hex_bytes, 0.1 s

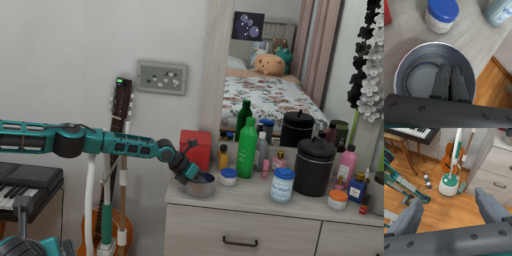R -233 489 598, -12 59 80, 91 -26 32, 94. L 100 632 1199, 70 68 22, 50 -24 -84, 8. Camera 1389, 3 33 94, 100 -8 0

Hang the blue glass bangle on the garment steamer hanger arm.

8008008008008008000008007FF800800800800E75
